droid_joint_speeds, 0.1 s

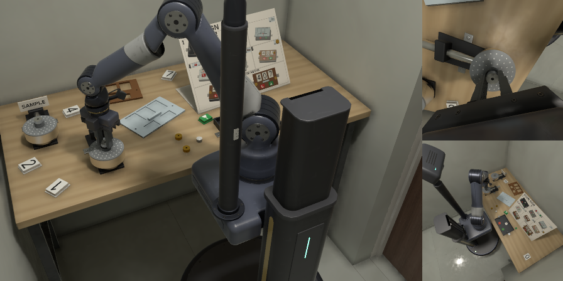R joints -56 40 85 0 55 109, 322 391 92, 0 0 -100, -80 -60 0, 26. Torso joints 498. Base. Camera -781 544 994, 69 -33 -64, -43 -91 0

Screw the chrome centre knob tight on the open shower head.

[0.00, 0.00, 0.00, 0.00, 0.00, 0.65, 1.00, 0.000, 0.000, 0.000, 0.00]
